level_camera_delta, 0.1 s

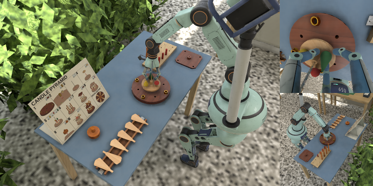R 82 1107 1088, -1 98 -18, 87 10 48, 43, tips 0 -29 146, 25 15 146, -26 15 146. Base. Camera 1186, 1 76 65, 100 -1 0

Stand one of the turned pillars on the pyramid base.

R500495500500500500501t500500500i500500500m500500500
